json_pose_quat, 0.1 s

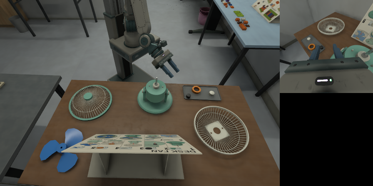R 599 -166 915, 86 7 -50, 8 -100 -1, 44. Base. Camera 874 -643 1430, -46 39 -79, 68 74 -3
{"arm": {"position": [0.599, -0.166, 0.915], "rotation": [0.025, -0.866, -0.031, -0.498], "gripper": 0.044}, "base": [0.000, 0.000, 0.000]}

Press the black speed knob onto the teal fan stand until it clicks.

{"arm": {"position": [0.622, -0.140, 0.873], "rotation": [0.020, -0.878, -0.033, -0.476]}}
